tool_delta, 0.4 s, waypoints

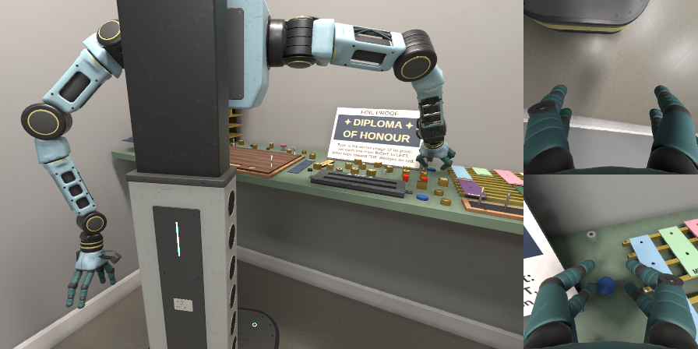R 664 237 994, 52 64 56, 73 0 -68, 40, tips 19 -28 131, 19 28 131, -19 28 131, -19 -28 131. L -512 594 697, -3 98 -18, -14 -19 -97, 112, tips 19 66 131, 19 -66 131, -19 -66 131, -19 66 131. Base. Camera 1074, 0 29 96, 100 -2 0

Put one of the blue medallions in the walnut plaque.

R493497510501499500499t500500500i500501500m500501500r500499500 L500500500500501500500 B500500500
